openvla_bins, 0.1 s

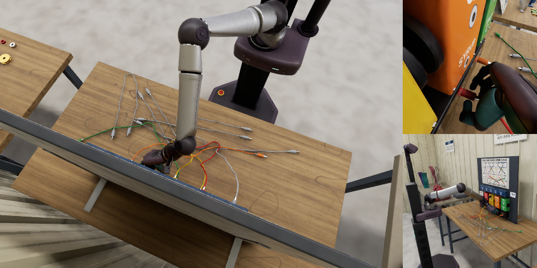R -198 164 942, -15 74 66, -95 -29 11, 12, tips 17 28 107, 17 65 109, 7 45 64, -10 43 56, -22 41 51. Base. Camera 998, 0 -37 -93

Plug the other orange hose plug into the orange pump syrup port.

128 128 128 128 128 128 38 128 130 127 128 127 127 128 128 129 128 127 130 128 127 129 128 128 128
